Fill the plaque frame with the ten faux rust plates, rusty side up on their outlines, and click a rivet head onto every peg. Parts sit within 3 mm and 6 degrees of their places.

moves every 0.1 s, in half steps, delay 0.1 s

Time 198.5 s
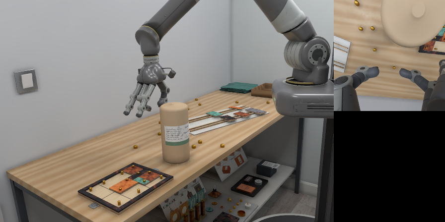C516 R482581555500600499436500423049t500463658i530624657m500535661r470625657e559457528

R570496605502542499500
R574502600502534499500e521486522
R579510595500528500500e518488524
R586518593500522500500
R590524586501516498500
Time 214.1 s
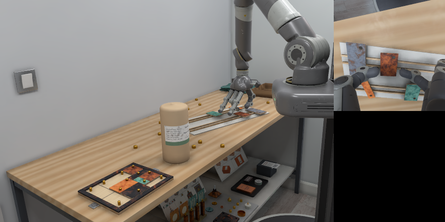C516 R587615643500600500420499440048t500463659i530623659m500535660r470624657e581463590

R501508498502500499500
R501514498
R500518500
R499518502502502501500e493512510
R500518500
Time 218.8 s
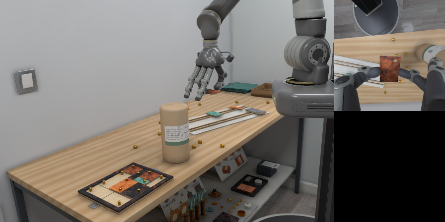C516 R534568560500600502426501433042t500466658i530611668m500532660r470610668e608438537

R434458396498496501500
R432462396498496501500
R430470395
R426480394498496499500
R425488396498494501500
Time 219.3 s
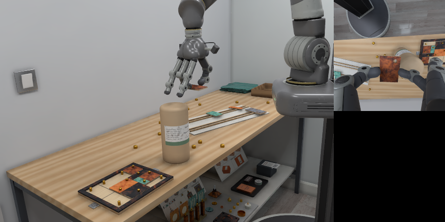C516 R517559534500600501428501431042t500466658i530611668m500532660r470610668e602439533

R425500398498496501500
R425510398498496501500e430526447
R422524401498496501500
R421538403498496501500
R422550409499496502500
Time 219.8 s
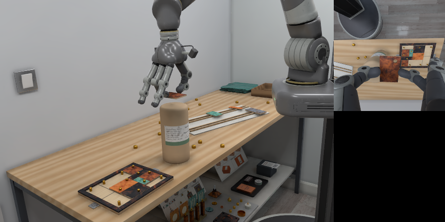C516 R497560505501600501431501428042t500466658i530611668m500532660r470610668e583445519

R424562416499496502500
R428574424
R431582429497496503500
R430586432
R431586435499496504500
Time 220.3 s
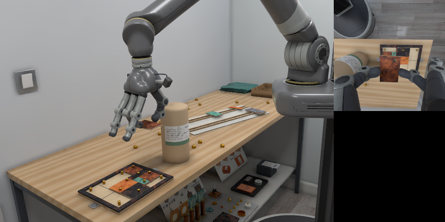C516 R477577481501600501433501425042t500466658i530611668m500532660r470610668e560462505

R432588437
R436588440497498503500
R442586446498496501500
R452580457
R463576469499498504500
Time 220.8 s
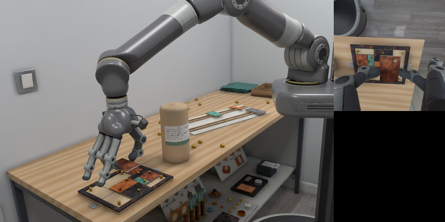C516 R459601463502600500435501424042t500466658i530611668m500532660r470610668e542489494

R474568482
R485554494
R494536500
R498516501
hold
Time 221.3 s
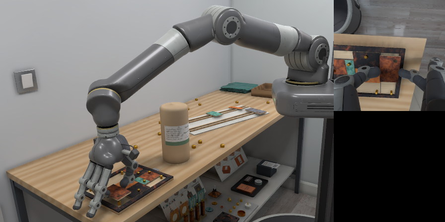C516 R453617458500600500436501423042t500466658i530611668m500532660r470610668e536506491

hold
hold
hold
R499504502499500502500
R501508502498500501500
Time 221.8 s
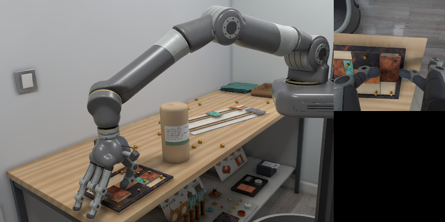C516 R453618458500600500436500423042t500466658i530611668m500532660r470610668e536506491

R502510501e504502495
R499512502e502508492
R502514501e501506498
R502512501
hold
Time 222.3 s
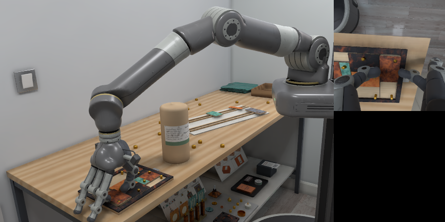C516 R454621458499600499436499423042t500466658i530611668m500532660r470610668e536507491

R500502500
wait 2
R500498500t500502499i500505497
R500496500t500501500i500502499m500499500
Rt500499500i500499500m500501500
Rt500498500i500498502m500502500
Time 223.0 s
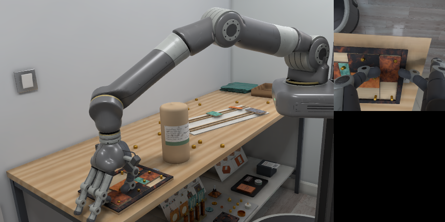C516 R453621458499600499436499423042t500466658i530613667m500532660r470610668e536507491

Rt500496500i500497502m500504501
Ri500504497m500502500r500506496
Ri500510493r500510493
R500494500i500512491r500511492
R500488500i500510492r500508493
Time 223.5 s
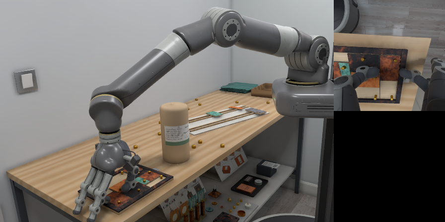C516 R454621458499600499436499423048t500463658i530616664m500534660r470617663e536507491

R500480500r500505496
R502476501i500503497r500503497
R500482500r500505496
hold
Rr500503497
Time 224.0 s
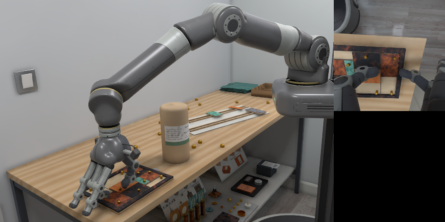C516 R454617458499600499436499423048t500463658i530624658m500534660r470622659e537504491

Rr500501499
R501496502
R503484503
R504466507
R515440521
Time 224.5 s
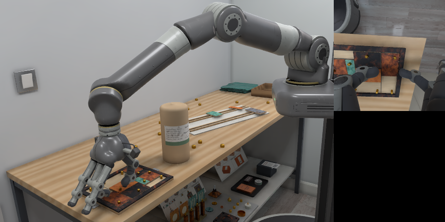C516 R454614459499600499436499423048t500463658i530624657m500534660r470625657e538501491

R529420537500502500500
R545410556500504500500
R553410569
R558412574501502498500
R561416577502504499500
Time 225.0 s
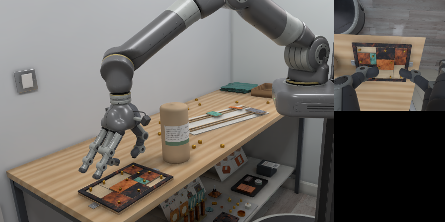C516 R463595470498600498435498424049t500463658i530624657m500534660r470625657e547479498

R564420582502504499500
R566422583501504496500
R567428587501504496500
R568434590501504496500
R572442593501504496500e575446544
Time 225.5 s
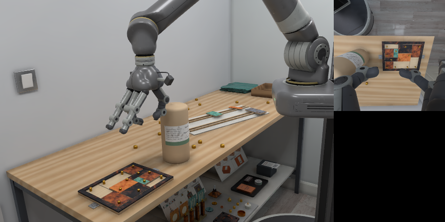C516 R480573492498600499432498426049t500463658i530624657m500534660r470625657e566456512

R573450595502504499500
R575460596502504499500
R578466601501506496500
R580478601501506496500
R579486603
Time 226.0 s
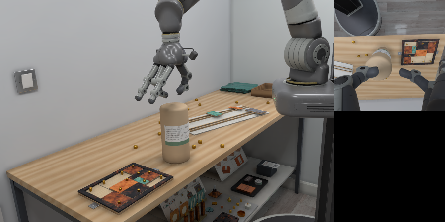C516 R501560518498600499430498429049t500463658i530624657m500534660r470625657e588443526

R581496604501504496500
R579506603501506496500
R579516603502506499500
R580522601502504499500
R578528599501504498500
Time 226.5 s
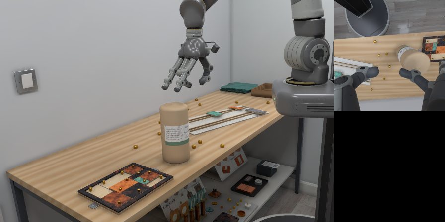C516 R523560546499600499426498432049t500463658i530624657m500534660r470625657e606438536

R574536598501504498500
R575542596502504499500
R575542596502504499500
R575542596502506499500
R575544596
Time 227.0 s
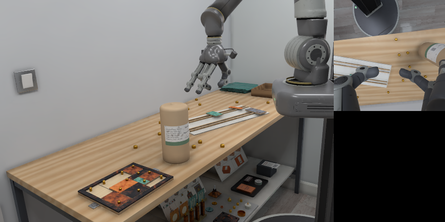C516 R544570573499600499424498435049t500463658i530624657m500534660r470625657e612438540

R575544596502504499500
R576544598502504499500
R574544598502504499500
R574544598502504499500e424518535
R572542597502506499500
